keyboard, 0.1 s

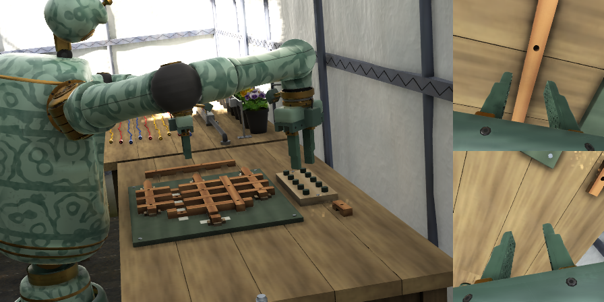R 125 360 1400, 0 100 0, 67 0 74, 37. L -168 468 2050, 1 100 1, 16 1 -99, 42. Base. Camera 515, -2 23 97, 99 10 0

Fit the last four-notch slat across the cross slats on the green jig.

L> d1 f9 s1 k1
